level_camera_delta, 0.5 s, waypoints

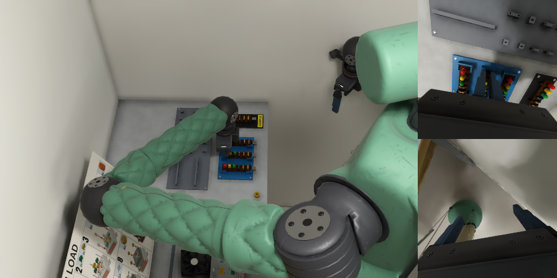R 363 1381 1161, -1 100 0, 68 1 74, 110. L -33 1471 1030, 0 100 0, 8 0 100, 9. Base. Camera 2359, -5 80 59, 100 6 0

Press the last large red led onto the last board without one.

R500500500500500500500 L500500499500500500515 B500500500
